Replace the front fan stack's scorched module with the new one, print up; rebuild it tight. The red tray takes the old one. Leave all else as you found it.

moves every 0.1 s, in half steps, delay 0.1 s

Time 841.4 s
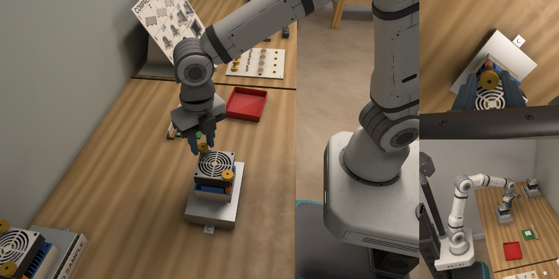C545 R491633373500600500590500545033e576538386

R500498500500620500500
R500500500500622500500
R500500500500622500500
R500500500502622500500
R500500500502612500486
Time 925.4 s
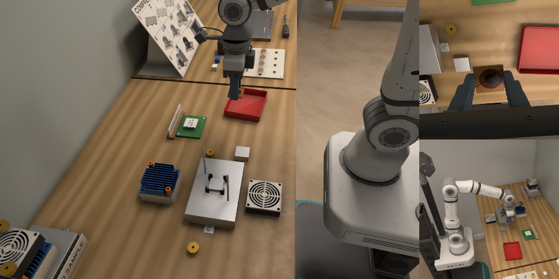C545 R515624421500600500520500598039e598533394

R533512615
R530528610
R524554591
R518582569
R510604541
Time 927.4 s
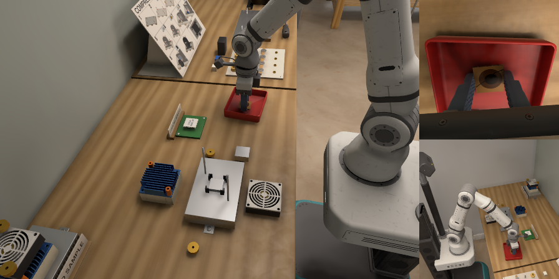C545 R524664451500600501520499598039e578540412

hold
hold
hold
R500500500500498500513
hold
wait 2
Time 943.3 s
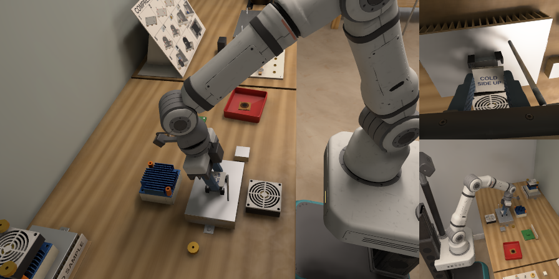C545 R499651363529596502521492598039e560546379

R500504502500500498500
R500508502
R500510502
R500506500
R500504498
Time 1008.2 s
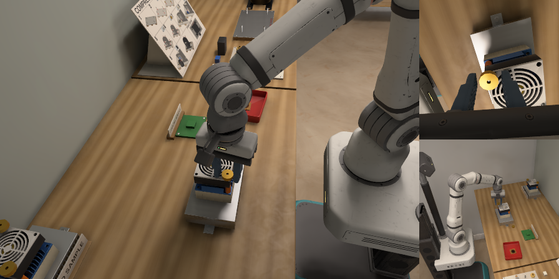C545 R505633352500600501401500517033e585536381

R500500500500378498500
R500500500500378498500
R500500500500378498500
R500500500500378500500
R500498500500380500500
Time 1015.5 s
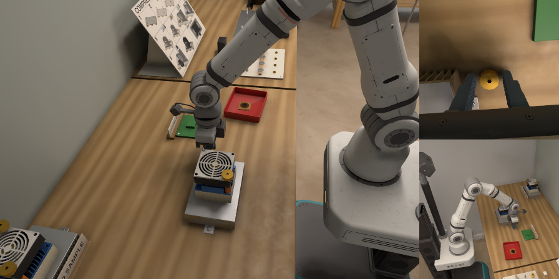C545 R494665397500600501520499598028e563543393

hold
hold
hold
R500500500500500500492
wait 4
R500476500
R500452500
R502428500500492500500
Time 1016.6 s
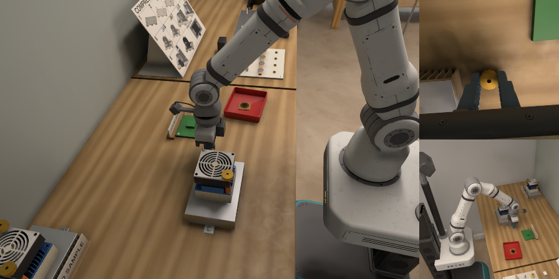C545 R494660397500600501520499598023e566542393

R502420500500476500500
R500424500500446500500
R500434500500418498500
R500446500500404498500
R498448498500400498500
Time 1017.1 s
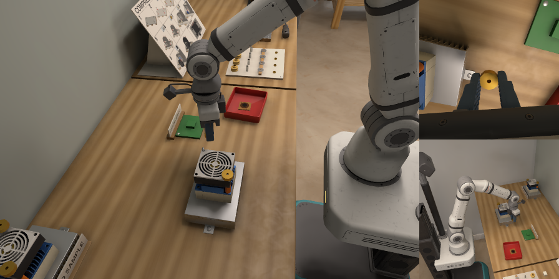C545 R494644397500600501478499598023e574539392

R499450494500400500500
R498452489500400498500
R499458487500400498500
R497462483500398498500
R498468479498398500500
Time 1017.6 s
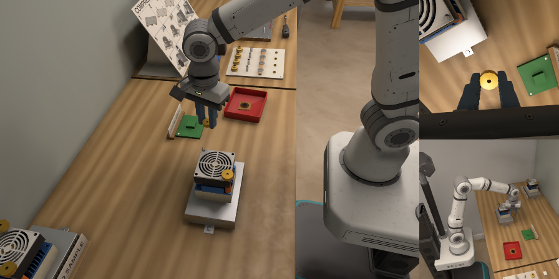C545 R494632395500600501408500539023e580537391

R497470475498400500500
R496474469500400500500
R495478464500400498500
R496482460500400498500
R496486458500400498500
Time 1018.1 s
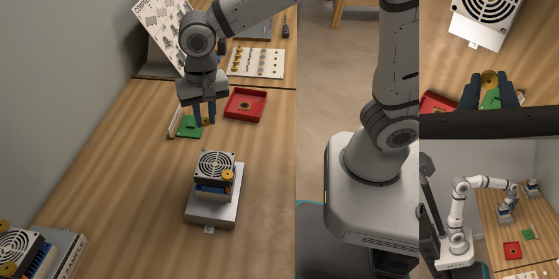C545 R493626387501600501411501455023e581537389

R495490454500400500500
R494494452498400500500
R493504454498402500500
R495512458498410500500
R498524469500442500500
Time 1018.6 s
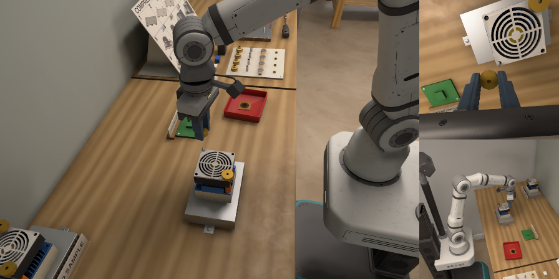C545 R492625376500600501474501403023e579537386

R499532484500476500500
R499524494
hold
R500500500500500500500
hold
R500500500
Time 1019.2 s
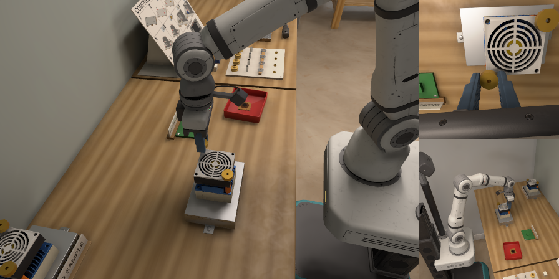C545 R491630373500600501485501401023e577538386

R500502500
R500506500
R500512500
R500516500
R500514500500522500500
R500506500500564500500
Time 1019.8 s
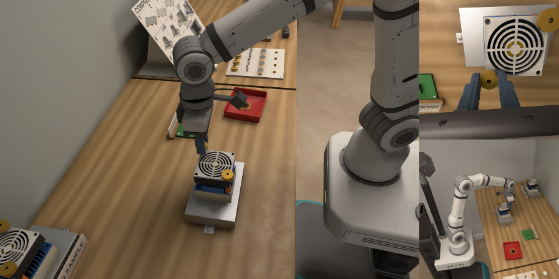C545 R491632373500600501484501401023e576538385

R500502500500600502500
R500502498500614502500
R500502498500614502500
R500502498500614500500
R500502498500614502500
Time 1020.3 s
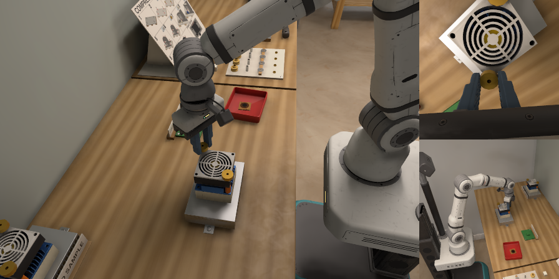C545 R491632373500600501416501446023e576538385

R500502498500616502500
R500502498500616502500
R498502498500616500500
R498502498500614502500
R498502498500614502500
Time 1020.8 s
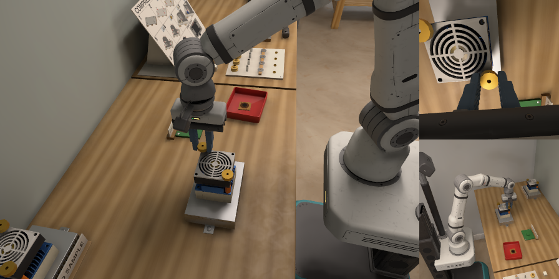C545 R491633373501600501409500541023e576538385

R498502498500614502500
R498502498500616502500
R498502500500616502500
R498502500500614502500
R498502500502614502500
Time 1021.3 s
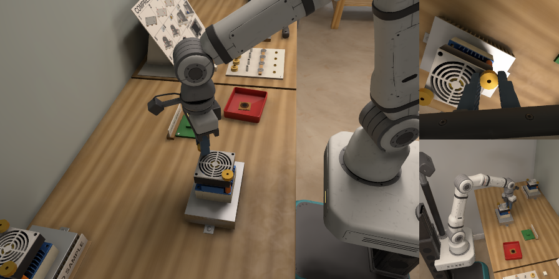C545 R492633373501600501483499599023e576538385

R498502500502614502500
R498502500502616502500
R498502500500616502500
R498502500500616502500
R498502500500614502500
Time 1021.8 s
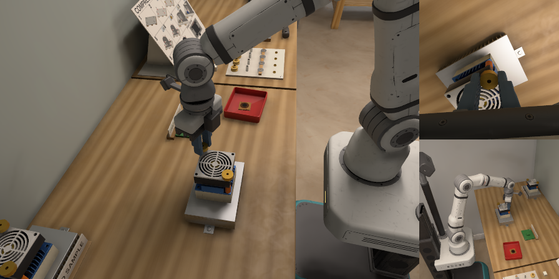C545 R491633373501600501573499569023e576538385

R498502500500614502500
R498502500500614502500
R498502500502616502500
R500502500502616502500
R500502500502614502500
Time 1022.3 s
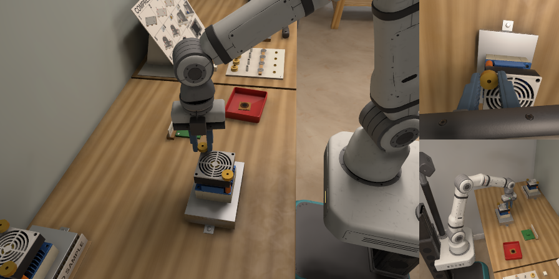C545 R491633373501600501599499488023e576538385

R500502500500614502500
R500502500500592502500
R500502500500550502500
hold
hold
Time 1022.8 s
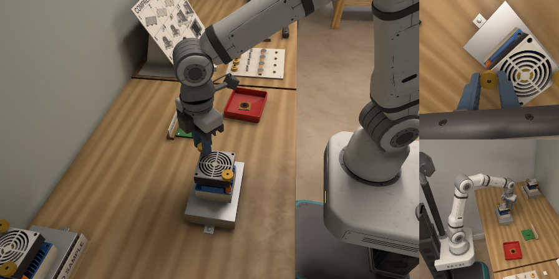C545 R491633373501600501560500420023e576538385

R500502500500494500510
R500502500500482500500
R500502500500444500500
R500502500500406500500
R500500500500384500500
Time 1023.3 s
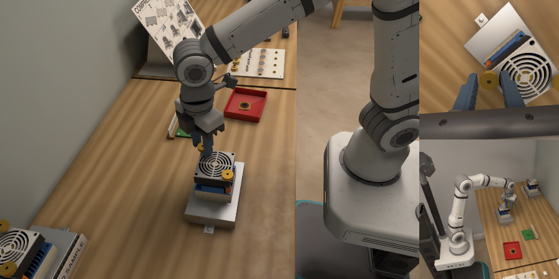C545 R491633373500600501578500437033e576538385

R500498500500380500500
R500498500500378500500
R500500500500378498500
R500500500500378498500
R500500500500378498500
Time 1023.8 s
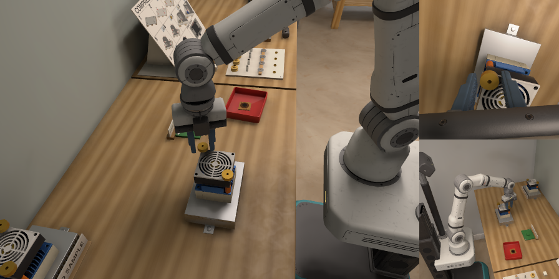C545 R491633373500600501594499535033e576538385

R502498500500378500500
R502500500500378500500
R500500500500378498500
R500500500500380498500
R500500500500380498500
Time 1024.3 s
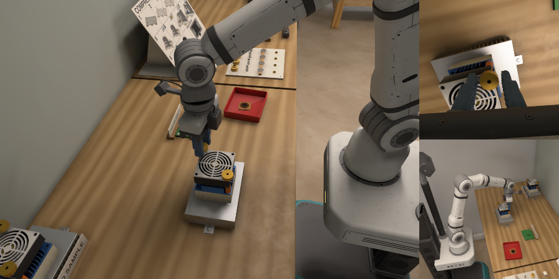C545 R491633373500600501516499599033e576538385

R500498500500378500500
R500498500500378500500
R500500500500378498500
R500500500500378498500
R500500500500378498500
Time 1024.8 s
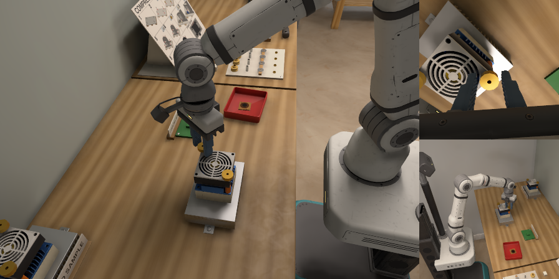C545 R491633373500600501423500564033e576538385

R500498500500378500500
R500500500500378500500
R500500500500378500500
R500500500500380498500
R500498500500380498500
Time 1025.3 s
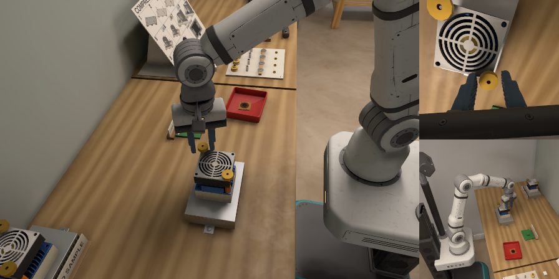C545 R491633373500600501403500475033e576538385

R500500500500378498500
R500500500500378500500
R502500500500386500485
R500498500500430500500
R500500500500486500500
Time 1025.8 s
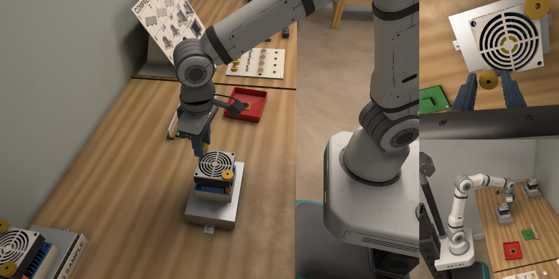C545 R491633373500600501479501402033e577538385

R500500500500550500500
R500500500500594500500
R500500500500618500500
R500500500500622502500
R500500498500622502500
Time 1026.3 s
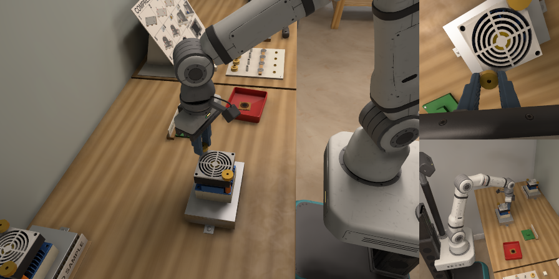C545 R491633373501600501428501431023e576538385

R500500498500622502500
R500500498500622502500
R500500498500622502500
R500500498500622502500
R500500498500622502500
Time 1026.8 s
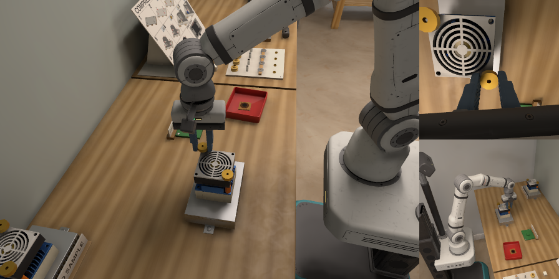C545 R491633373500600501402500518023e576538385

R500500498500622502500
R500500500500622502500
R498500500500622502500
R498500500500622502500
R498500500502622502500
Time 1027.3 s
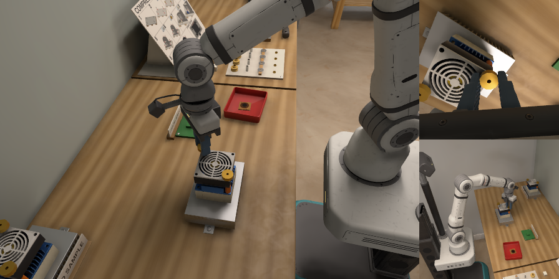C545 R492633373501600501466499594023e576538385

R498500500502622502500
R498500500502622502500
R500500500500622502500
R500500500500620502500
R500500500502620502500
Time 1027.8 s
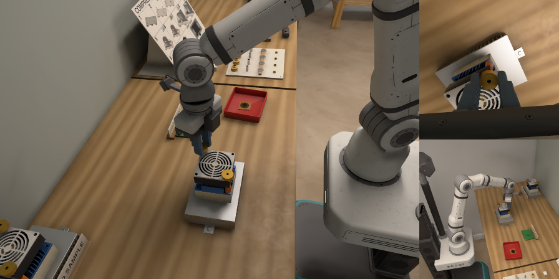C545 R491633373501600501565499576023e576538385

R500500500502622502500
R500500500500622502500
R500500500500622502500
R500500500500622502500
R500500500500622502500
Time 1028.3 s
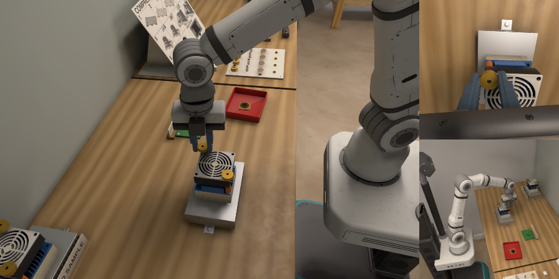C545 R491633373501600501596500472023e576538385

R500500500502614502500
R500500500502576502500
hold
hold
R500500500500500500500
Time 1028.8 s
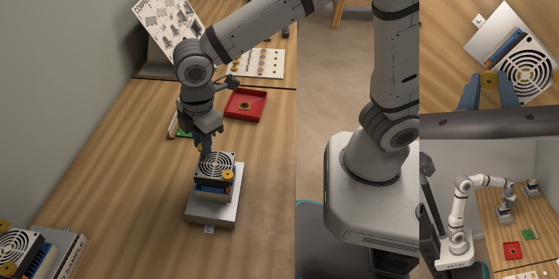C545 R491633373500600501560500420023e576538385

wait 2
R500500500500494500510
R500500500500482500500
R500500500500444500500
R500500500500406500500
R500500500500384500500
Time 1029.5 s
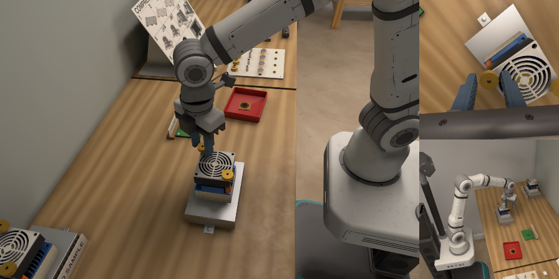C545 R491633373500600501584500445033e576538385

R500500500500380498500
R500500500500378498500
R500500500500378498500
R500498500500378500500
R502498500500378500500
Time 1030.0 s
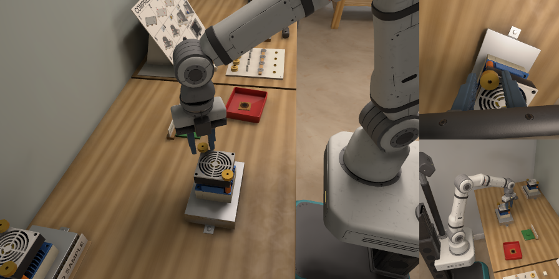C545 R491633373500600501590499544033e576538385

R500500500500378498500
R500500500500378498500
R500500500500378498500
R502498500500380498500
R500500500500380498500
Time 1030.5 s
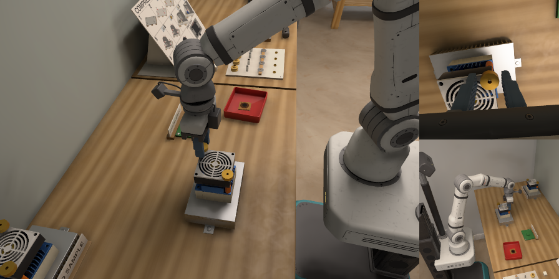C545 R492633373500600501506499600033e576538385

R498500500500378498500
R500500500500378500500
R502500500500378500500
R502500500500378498500
R500500500500378498500
